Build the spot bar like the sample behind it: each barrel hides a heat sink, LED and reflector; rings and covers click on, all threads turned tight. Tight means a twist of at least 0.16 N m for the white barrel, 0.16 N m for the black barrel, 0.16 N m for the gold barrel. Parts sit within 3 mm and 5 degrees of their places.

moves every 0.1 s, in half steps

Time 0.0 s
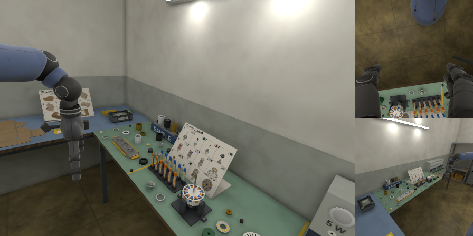C521 R419603389500600500455500589152t500408677i515590678m485590678e378508285

R496498501
R496494501
R498486501e503492500
R498476501e504480502
R497466503e506470501
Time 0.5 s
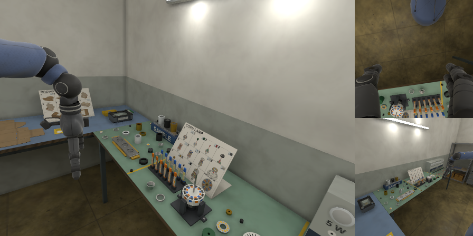C521 R419599389500600500455500589152t500408677i515590678m485590678e377505285

R496458501e504464499
R496450501e503460500
R497444500e500458500
R498450501e501460502
R497456503e503462500
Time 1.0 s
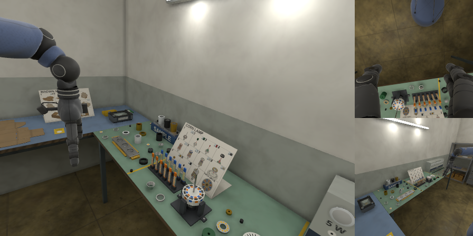C521 R419587389500600500455500589152t500408677i515590678m485590678e377494285

R497458503e504462502
R497456500e504462499
R497458500e504462499
R496456501e504462499
R496454501e503462500
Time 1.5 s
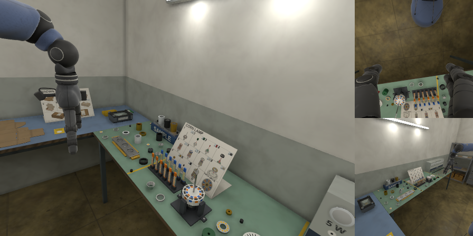C521 R419575389500600500455500589152t500408677i515590678m485590678e377483285

R497456503e503464500
R497460503e506464501
R496458501e506462501
R497456500e504462499
R497456500e504462499
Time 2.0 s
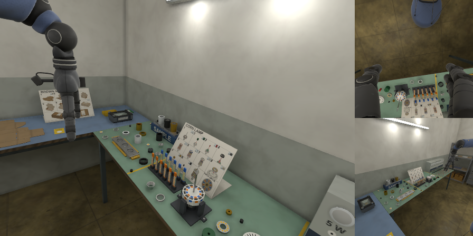C521 R419564389500600500455500589152t500408677i515590678m485590678e377472285

R497456503e504460499
R497456503e506460501
R496456501e504460499
R496452501e503460500
R496454501e503462500
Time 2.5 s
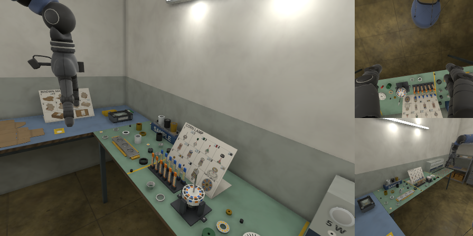C521 R419553389500600500455500589152t500408677i515590678m485590678e377460285

R496462501e507466499
R497474503e510470500
R498484501e507484499
hold
hold
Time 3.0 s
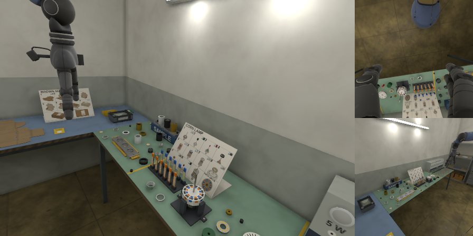C521 R419548389500600500455500589152t500408677i515590678m485590678e378453285

hold
hold
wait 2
R496488501e504494499
R496478501e504482499
R496466501e504472499
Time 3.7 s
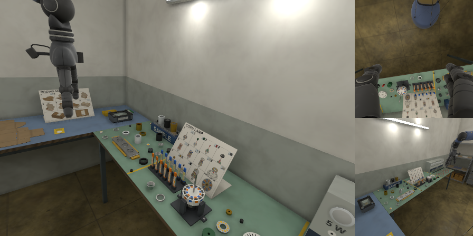C521 R419546389500600500455500589152t500408677i515590678m485590678e378451284

R496460501e506466501
R497450503e503460500
R497442503e500456503
R496448501e501458502
R496452501e503460500
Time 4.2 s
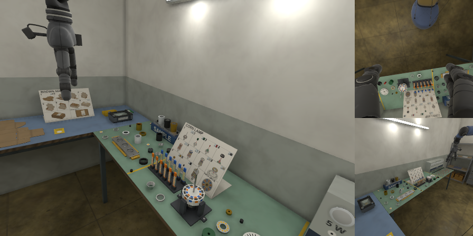C521 R419533389500600500455500589152t500408677i515590678m485590678e377440285

R496458501e506462501
R497456503e506462501
R497456503e503462500
R496456501e503462500
R496456501e504462499
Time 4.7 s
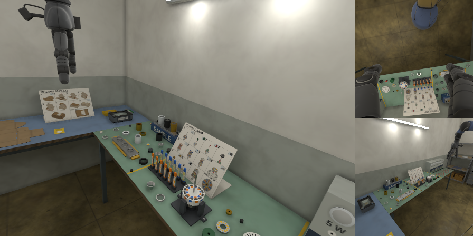C521 R419522389500600500455500589152t500408677i515590678m485590678e377428285

R496454501e504460499
R496454501e503460500
R496458501e506462501
R497454503e506462501
R497454503e504460499
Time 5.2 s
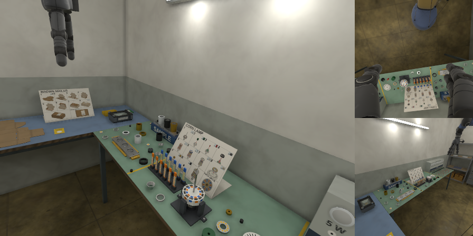C521 R419511389500600500455500589152t500408677i515590678m485590678e377417285

R496454501e503460500
R496456501e503462500
R496458501e504464499
R496458501e506464501
R496456501e506462501
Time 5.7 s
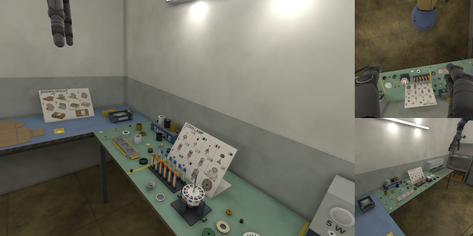C521 R419499389500600500455500589152t500408677i515590678m485590678e377405285

R497462503e507464499
R497472503e509470498
R496484501e507484499
hold
R496496501
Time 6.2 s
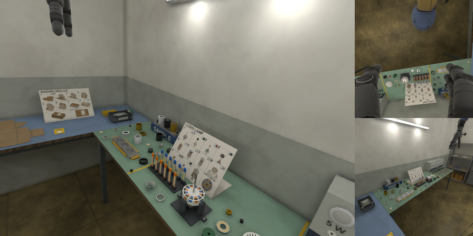C521 R419494389500600500455500589152t500408677i515590678m485590678e378399285

hold
hold
hold
B502501503
B509504515
B518509533
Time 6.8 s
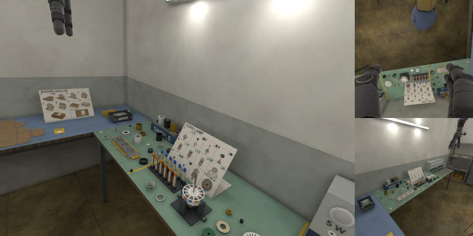C521 R418493392500600500453500588152t500408677i515590678m485590678e380399288

B527513548
B532516557
B532517557
B528514549
B520509535
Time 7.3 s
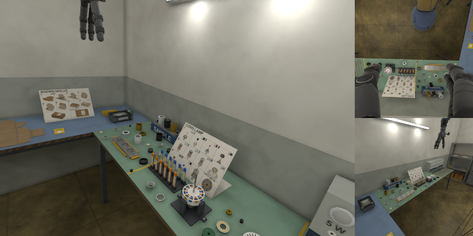C521 R419495443499600499437500578152t500408677i515590678m485590678e399398330

B509504518
B508503514
B516504526
B526506542
B533507553
